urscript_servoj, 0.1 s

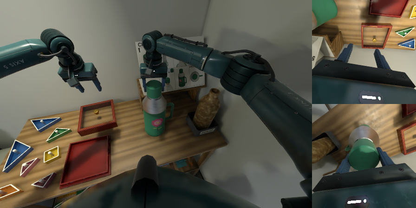R joints 89 6 -84 57 86 -95 51, 564 -24 332, 0 -1 -100, 0 100 -1, 73. L joints 93 49 -87 95 -98 85 -131, 542 255 361, 25 1 -97, -6 100 -1, 64. Torso joints 509. Base. Camera 111 -5 680, 71 -4 -71, -6 -100 0
servoj([1.5499, 0.1070, -1.4688, 1.0001, 1.4961, -1.6507, 0.8889]) # right
rq_move(87) # right
servoj([1.6188, 0.8627, -1.5164, 1.6521, -1.7179, 1.4887, -2.2902]) # left
rq_move(106) # left
set_torso([0.509])
set_base([0.000, 0.000, 0.0000])

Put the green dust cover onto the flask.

servoj([1.5258, 0.1078, -1.4748, 1.0016, 1.4809, -1.6308, 0.8889]) # right
rq_move(110) # right
set_base([0.000, 0.000, 0.0001])
